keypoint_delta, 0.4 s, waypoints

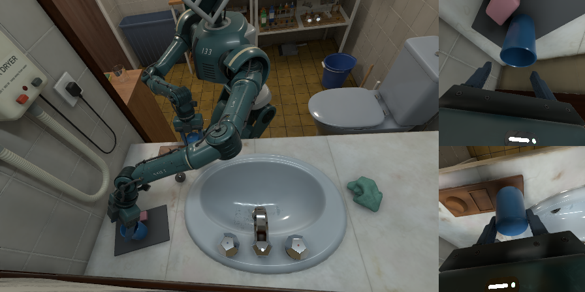R -210 683 513, 0 96 -26, 100 1 2, 59. L -430 666 166, -43 78 -46, 73 0 -68, 83. Base. Camera 787, -12 81 57, 99 15 0

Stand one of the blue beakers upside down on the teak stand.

R500519498506500499497499499 L505532502500501500500501500 B500500500
